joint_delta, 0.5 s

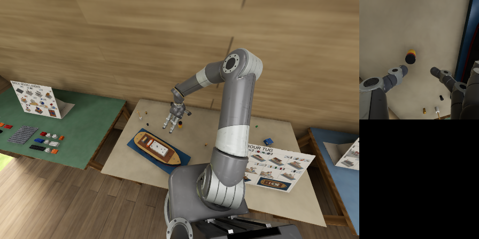R joints 22 50 40 107 -55 47 -106, 568 98 122, -3 5 -100, -72 69 6, 51, tips 0 -38 175, 30 121 160, 0 36 178, -30 122 159. Torso joints 887. Base. Camera 11 148 926, 57 -7 -82, -12 -99 0

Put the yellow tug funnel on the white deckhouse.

R503521480480489496488501t500500500i500502498m500500500r500504497 B500500500
